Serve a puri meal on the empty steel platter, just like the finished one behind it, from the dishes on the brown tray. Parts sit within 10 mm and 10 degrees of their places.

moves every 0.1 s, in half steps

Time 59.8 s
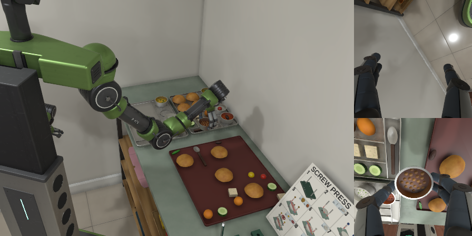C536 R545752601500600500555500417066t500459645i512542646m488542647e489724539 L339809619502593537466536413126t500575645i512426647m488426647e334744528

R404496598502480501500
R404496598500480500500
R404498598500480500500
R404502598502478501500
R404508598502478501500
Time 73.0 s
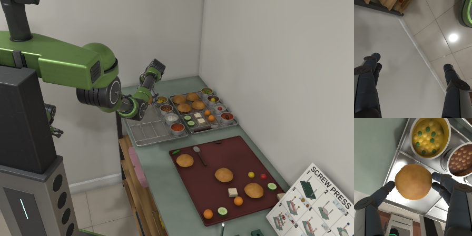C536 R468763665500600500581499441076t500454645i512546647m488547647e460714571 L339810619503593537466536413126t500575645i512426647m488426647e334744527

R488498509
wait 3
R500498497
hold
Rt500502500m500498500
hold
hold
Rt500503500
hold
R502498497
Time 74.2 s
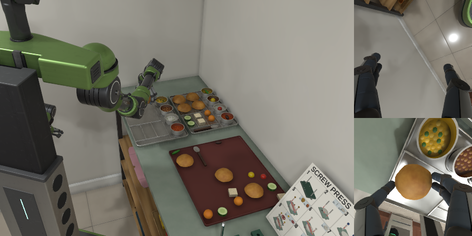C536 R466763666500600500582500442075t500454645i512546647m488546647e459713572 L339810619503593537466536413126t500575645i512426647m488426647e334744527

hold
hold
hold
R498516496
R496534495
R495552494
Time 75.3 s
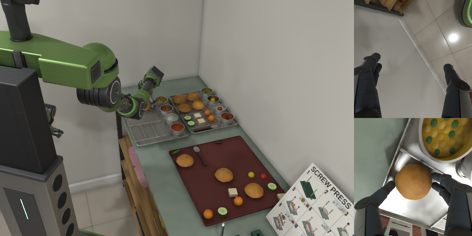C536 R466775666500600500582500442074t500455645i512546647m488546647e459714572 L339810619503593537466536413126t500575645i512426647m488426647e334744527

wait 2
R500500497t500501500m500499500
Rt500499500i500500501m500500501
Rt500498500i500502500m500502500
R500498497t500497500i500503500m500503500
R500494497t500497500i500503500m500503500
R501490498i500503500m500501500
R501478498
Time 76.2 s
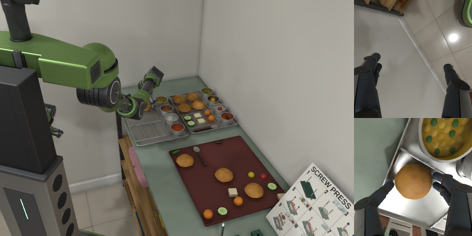C536 R466774666500600500582500442081t500451645i512549647m488549647e459714572 L339810619503593537466536413126t500575645i512426647m488426647e334744527

R501462498t500498500i500501500
R506438489
R515420476500502500500t500499500
R543422447500506500500
R569436415500510500500
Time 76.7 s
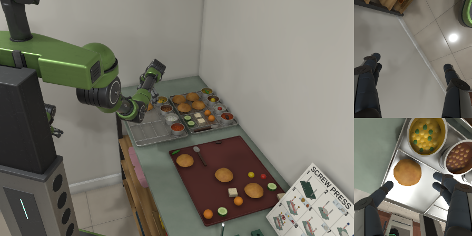C536 R470761661500600500580500441082t500450645i512549647m488549647e460717569 L339810619503593537466536413126t500575645i512426647m488426647e334744527

R590460390499514502500
R599478379499516502500
R601492376499516502500
R602498374497516500500
R602500374498516499500
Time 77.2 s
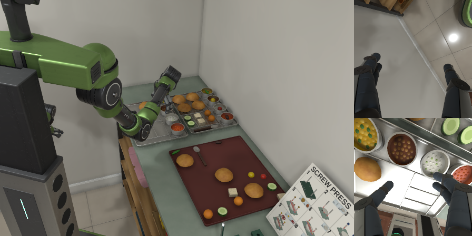C536 R492757635499600500573501432082t500450645i512549647m488549647e466728552 L339809619503593537466536413126t500575645i512426647m488426647e334744527

R601500376498518499500
R601500376498518499500
R601500376497516500500
R601498376500516500500
R601498376501516498500
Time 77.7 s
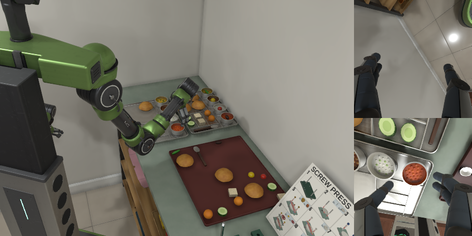C536 R514757609499600501564501423082t500450645i512549647m488549647e470734537 L339809619503593537466536413126t500575645i512426647m488426647e334744527

R600496375505516494500
R598494376508516489500
R598492376511516486500
R598492376510516483500
R597492375509518482500
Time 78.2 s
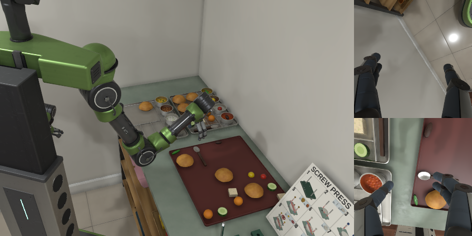C536 R536756582508599508554502416082t500450645i512549647m488549647e473737525 L339809619503593537466536413126t500575645i512426647m488426647e334744528

R598494376509518482500
R598494376506518482500
R598494376504516485500
R597494378501516486500
R597494378500516487500
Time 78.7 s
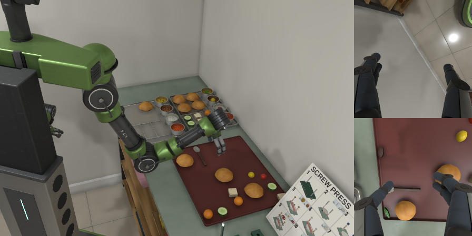C536 R558755556521597510543500410082t500450645i512549647m488549647e477737515 L339809619503593537466536413126t500575645i512426647m488426647e334744528

R600498377497518490500
R600502377495518496500
R600510377494518505500
R599518379493516512500
R599526382493516522500
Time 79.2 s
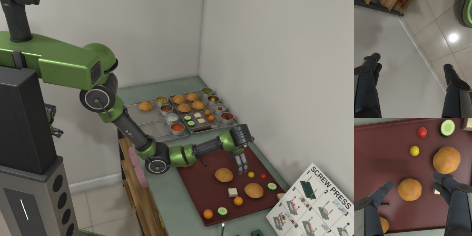C536 R580757529519598504531498405082t500450645i512549647m488549647e491730508 L339809619503593537466536413126t500575645i512426647m488426647e334744528

R597528385493516530500
R584522398494514528500
R568514416496512525500
R543508443498508516500
R524502465498504509500
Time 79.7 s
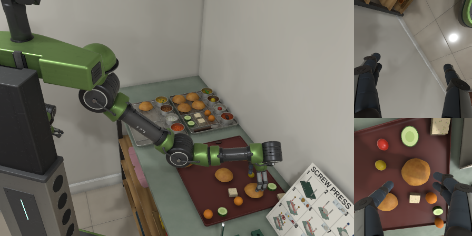C536 R596762511500600501523500403082t500450645i512549647m488549647e513712500 L339809619502593537466536413126t500575645i512426647m488426647e334744528

R509500482
hold
R500498497500500500500
hold
hold
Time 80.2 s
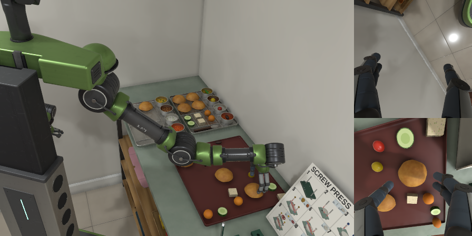C536 R597762509500600500523500403082t500450645i512549647m488549647e515709499 L339809619502593537466536413126t500575645i512426647m488426647e334744528

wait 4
R494498501
hold
hold
hold
R497508500t500496500i500504500m500504500
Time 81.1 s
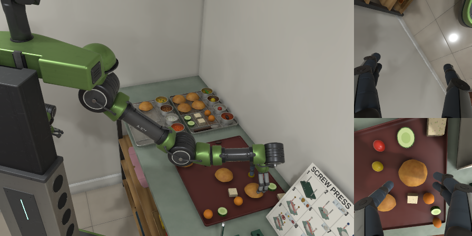C536 R597762510500600500523500403082t500450645i512549647m488549647e515709499 L339809619502593537466536413126t500575645i512426647m488426647e334744528

R496522499
R496540499500502500500
R496552499
R498552499
R498546499
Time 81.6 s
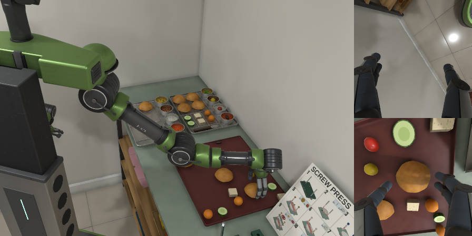C536 R596771510499600500522500402090t500446646i512553647m488553647e514710499 L339809619502593537466536413126t500575645i512426647m488426647e334744528

R498532499
R497520498
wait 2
Rm500500499
hold
Ri500500499
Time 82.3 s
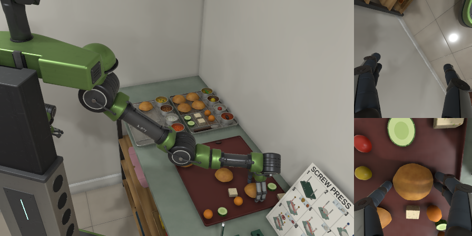C536 R596775510500600500522500402090t500446646i512553646m488552646e515709499 L339809619502593537466536413126t500575645i512426647m488426647e334744528

hold
R497500500
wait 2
Rt500505500i500494501m500494501
hold
Rt500505500
Rt500505500i500495500m500495500
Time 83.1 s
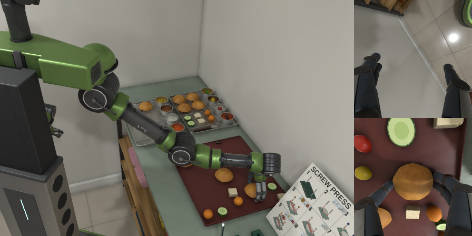C536 R596775510500600500522500402081t500451646i512549647m488549647e515709499 L339809619502593537466536413126t500575645i512426647m488426647e334744528

Rt500505500i500495500m500495500
Rt500505500i500495500m500495500
Rt500499500i500495500m500501500
Rt500502500i500498500m500498500
R497494498
R497486498t500503500i500499500
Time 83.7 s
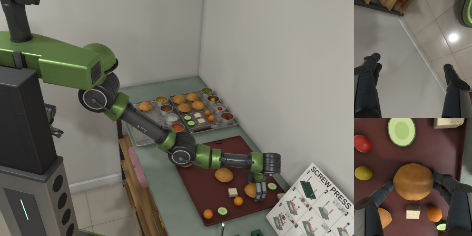C536 R596775510500600500522500402078t500453645i512547646m488548646e515709499 L339809619502593537466536413126t500575645i512426647m488426647e334744528

R497466498501500498500t500503500
R497440500
R483424512502498491500
R462420534502494481500
R439428554502490471500
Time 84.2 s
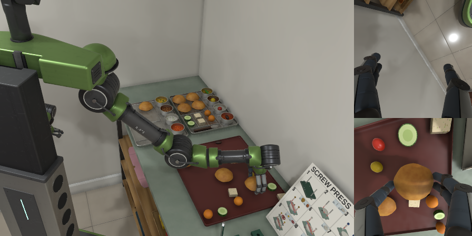C536 R595764512505600501523499403077t500454645i512547646m488548646e510715500 L339809619502593537466536413126t500575645i512426647m488426647e334744528

R417442573502488467500
R402456587505486466500
R392472596505484474500i500498500m500497500
R391484601505482484500
R391494601506482492500
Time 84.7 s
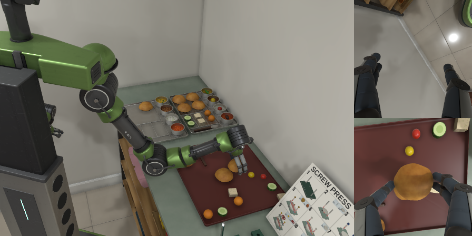C536 R575755531526597504533496406076t500454645i512547646m488547646e487733507 L339809619502593537466536413126t500575645i512426647m488426647e334744528

R393498602504482498500
R393498602504482501500
R393498602503482502500
R393498599505482504500
R393498599505482506500
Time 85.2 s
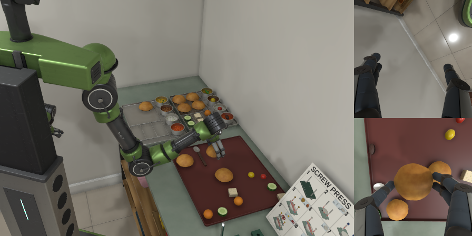C536 R552755553525596510545498411076t500454645i512547646m488547646e471739512 L339809619502593537466536413126t500575645i512426647m488426647e334744528

R394500600503482510500
R396502602500484513500
R396502602496484515500
R396502602495482516500
R394502603492482517500
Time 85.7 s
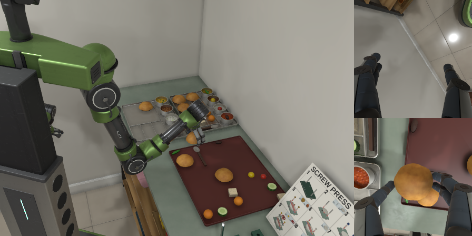C536 R530756576516598512556501417076t500454645i512547646m488547646e464741517 L339809619502593537466536413126t500575645i512426647m488426647e334744528

R394504603490482517500
R394504603487484518500
R396504602487484518500
R396504602488484513500
R394502603490482510500
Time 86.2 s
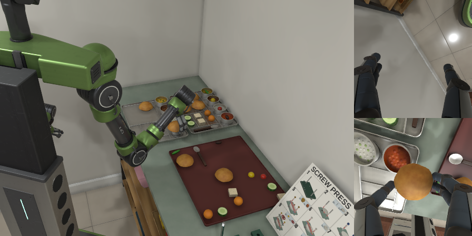C536 R507757598503600503566501424076t500454645i512546646m488547646e463739527 L339809619502593537466536413126t500575645i512426647m488426647e334744528

R394500603492482507500
R394498600498482503500
R394498600500484503500
R393498599502484501500
R393500602502484501500
